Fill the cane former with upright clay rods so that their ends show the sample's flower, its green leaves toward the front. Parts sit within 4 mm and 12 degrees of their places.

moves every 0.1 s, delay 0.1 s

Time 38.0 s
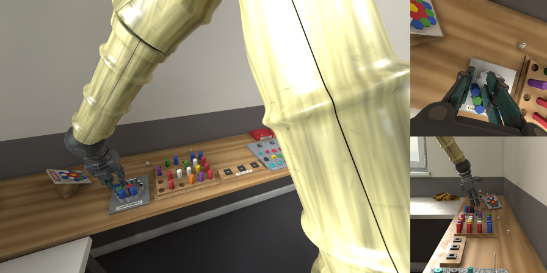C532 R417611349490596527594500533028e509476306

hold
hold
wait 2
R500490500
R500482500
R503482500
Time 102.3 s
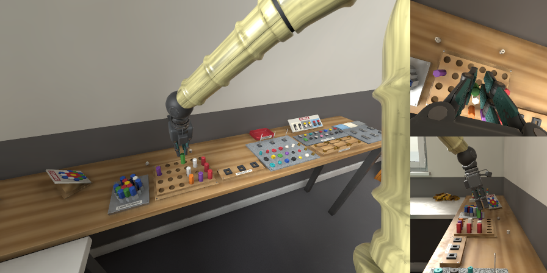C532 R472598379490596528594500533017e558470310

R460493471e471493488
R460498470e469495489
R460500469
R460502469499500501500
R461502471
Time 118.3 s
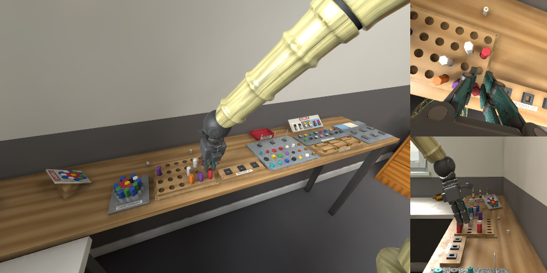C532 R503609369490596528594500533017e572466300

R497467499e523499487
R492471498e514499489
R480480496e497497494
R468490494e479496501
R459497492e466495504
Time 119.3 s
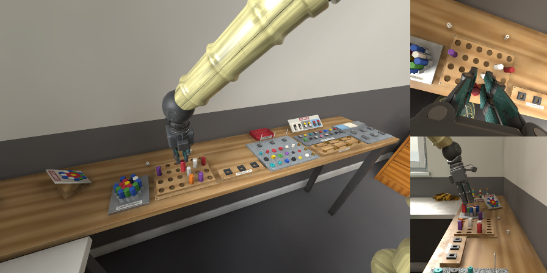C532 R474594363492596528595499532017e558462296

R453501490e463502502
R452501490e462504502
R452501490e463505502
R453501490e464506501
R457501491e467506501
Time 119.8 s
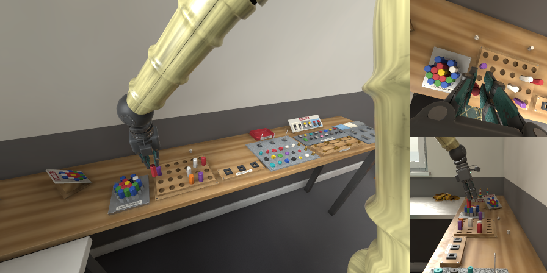C532 R450594358492596528595499532017e536464297

R465501493e473505501
R475500495e482504500
R485500497
R493500498
hold
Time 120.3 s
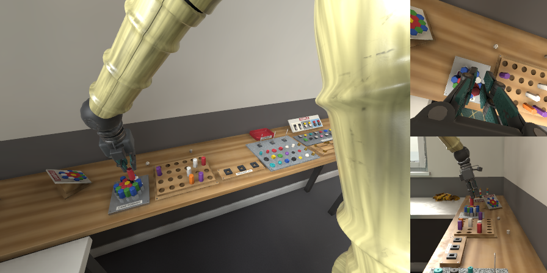C532 R430595354491596528595499532017e523467297

hold
hold
R500505499
R500509499500500499500
R500511500
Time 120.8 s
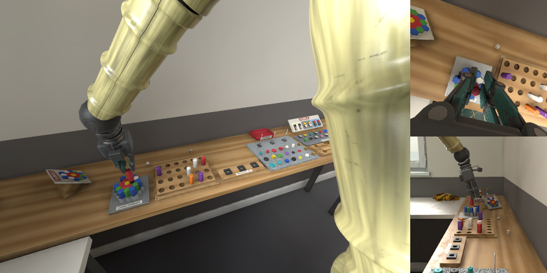C532 R430596353491596528595499533017e522467297

R500511500
R501513500
R501516500
R500516499
R500513499
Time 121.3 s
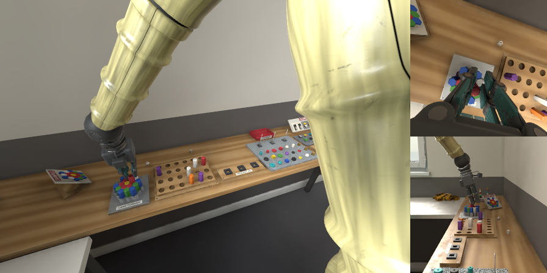C532 R430603353492596528595499533017e517469298

R500507500
R500503500500500500510
R500501500500500500506
hold
hold
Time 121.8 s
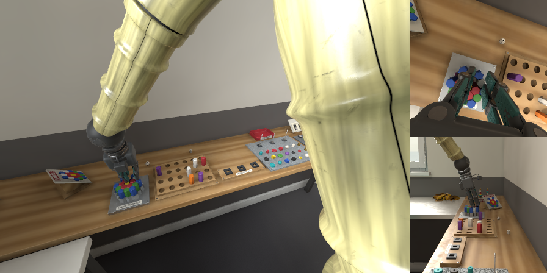C532 R430607353492596528595499532024e514470298

hold
R500500500
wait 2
R500496500e505499502
R501492500e508498502
R506491502
R513493505500500500503
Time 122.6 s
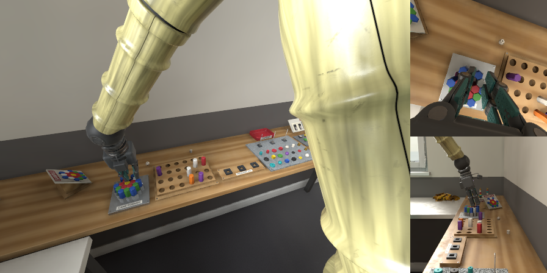C532 R430605353492596528595499532024e516469299

R525495510
R535497514
R542499516e534496507
R545500517500500501500e537497508
R546501517e537497506
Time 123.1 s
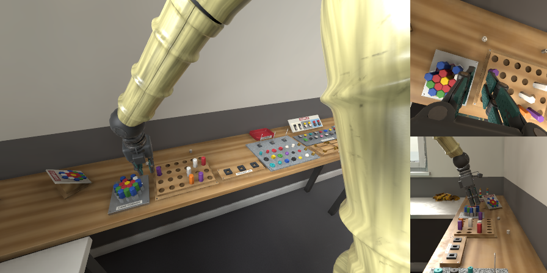C532 R445603359491596528595499533027e529467300

R547501517e536498505
R546502518e535500505
R545503518e533501505
R538503514e528501504
R529503510
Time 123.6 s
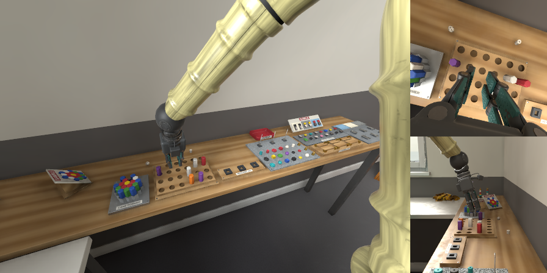C532 R468604368490596528594500533027e550466304

R518502507
R510501504
hold
R500499500
hold
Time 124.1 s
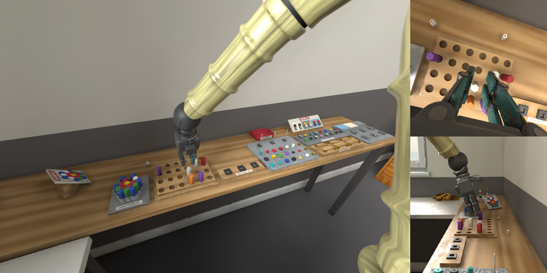C532 R480605372490596528595500533027e557467305

hold
R500508500
R500515500
R500515500
R500511499
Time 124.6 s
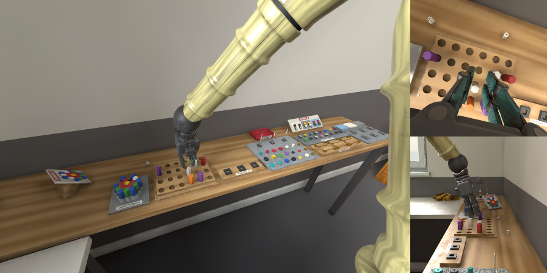C532 R480608373491596528595500533027e554467306

R500506499
hold
R500500500
R500500500500500500488
hold
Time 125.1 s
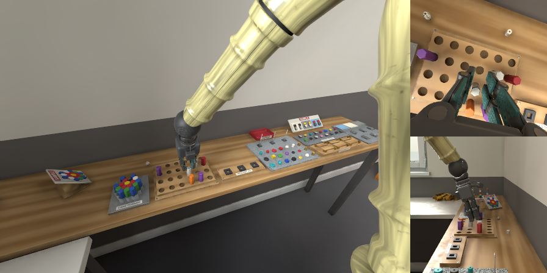C532 R480611372491596528595500533027e551468306

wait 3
R500500500500500500496
hold
hold
R500493500
R499485499e514498496
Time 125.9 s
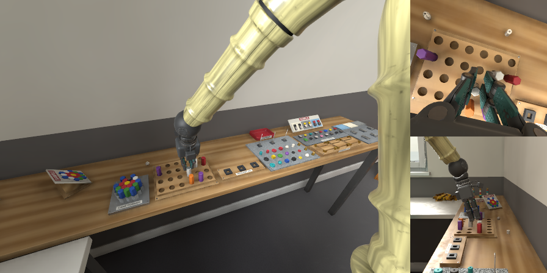C532 R480611372491596528595500533017e551468306

R494474497e517496493
R486469495e513495491
R473472492
R461479489
R454486487
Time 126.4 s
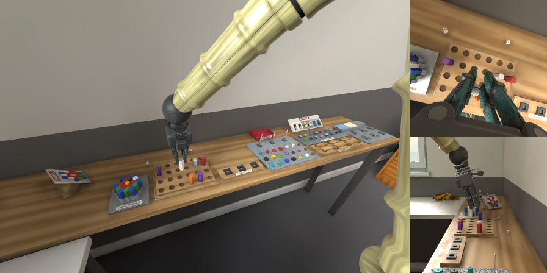C532 R472597370491596528595500532017e555465302

R453491486e470500498
R453495486
R453498486
R451499485
R452500485e466505500
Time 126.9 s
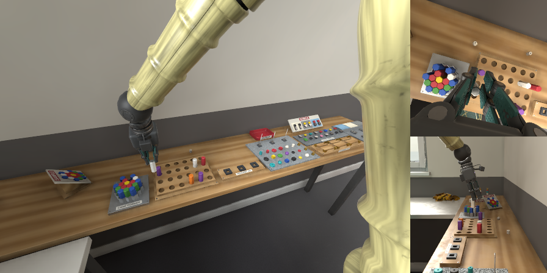C532 R445594362491596528595499532017e537465300

R453502486
R455503487
R460502488
R469500490
R481500494
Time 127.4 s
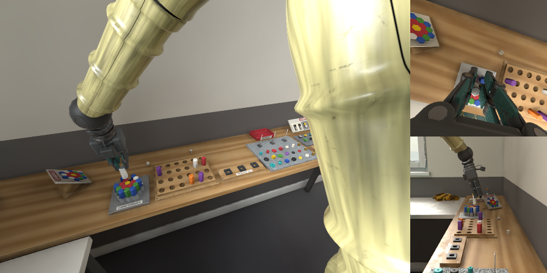C532 R421595355492596528595499532017e517469299

R490501497e496503503
Re501502504
hold
hold
hold
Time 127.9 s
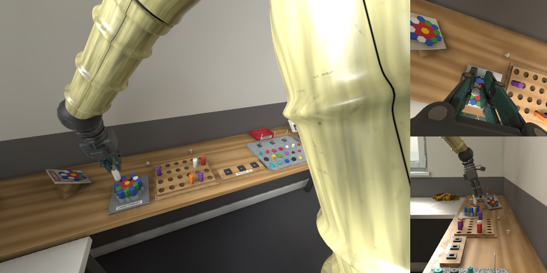C532 R417595353491596528595500533017e513470299

R500505499
R501509499
R501511499
R500511500
R500513500
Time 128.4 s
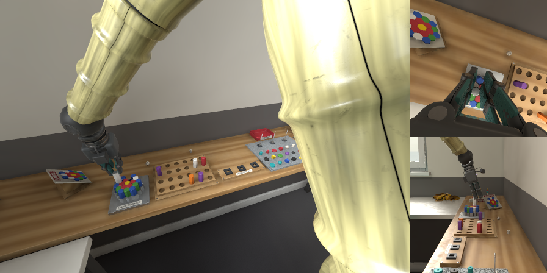C532 R418599353491596528595500533017e512471299

R501515500
R501515500
R500513500
R500508500
R500504500500500500510
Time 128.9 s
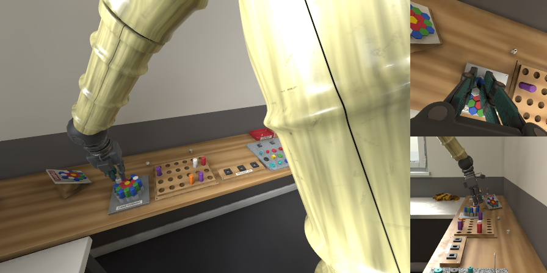C532 R418606353491596528595500533017e507473299

R501501500500500500506
hold
hold
hold
hold
R499496500
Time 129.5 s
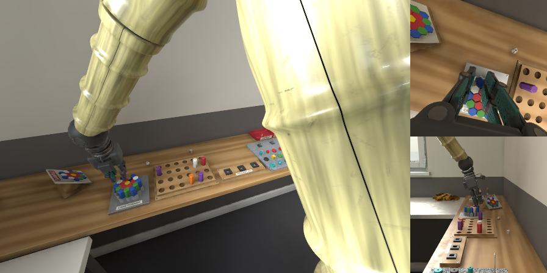C532 R418607353491596528595500533024e507473299

R500492500
R506491502
R514493506500500500503
R525495511e522495507
R534498516e528495509
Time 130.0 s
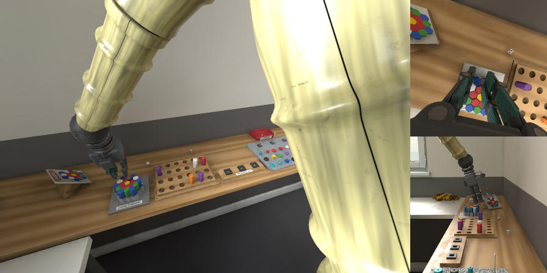C532 R421604355491596528595500533024e511472299

R540499519e531495509
R543499520e533495508
R544499520e534496508
R544500520e533497507
R543500520e533498507
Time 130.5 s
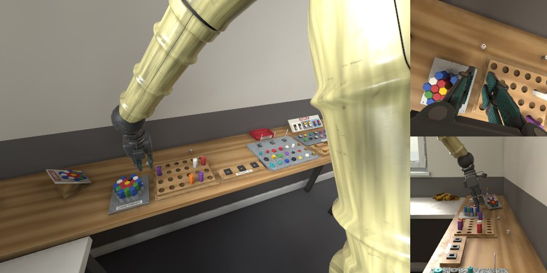C532 R440603364491596528595500533027e528469304

R543500520e534499507
R544499520e534500506
R544500520e535500506
R543500520e534502506
R544502520e534503505
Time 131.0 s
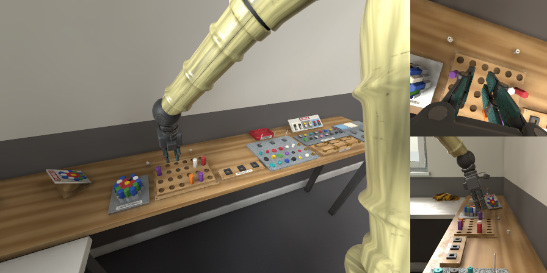C532 R467603376490596527595500533027e548469308

R544503520e534504505
R543503520e533505505
R536503517e528505504
R528503513
R518502508
